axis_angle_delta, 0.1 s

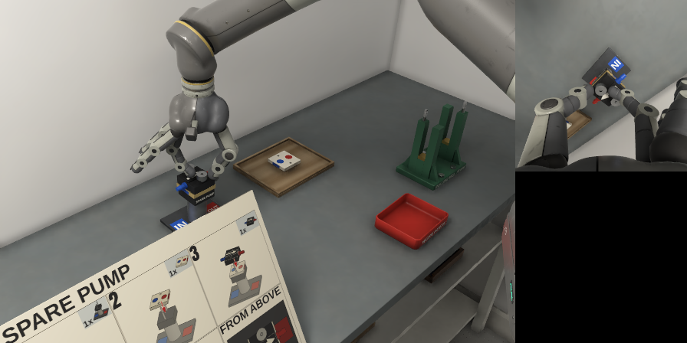R 707 -204 150, 0 0 -100, 99 17 0, 25, tips 0 -25 176, 30 124 157, 0 23 178, -30 124 157. Base. Camera 346 670 803, 22 -79 -57, -96 -29 3

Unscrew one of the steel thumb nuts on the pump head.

position: 0.0 0.0 0.0; rotation: -0.02 0.05 1.00 0.2; gripper: 1.9; thumb: 0.0 0.4 0.0; index: 0.0 0.0 0.0; middle: 0.0 -0.5 0.0; ring: 0.0 0.1 0.0
base: 0.0 0.0 0.0
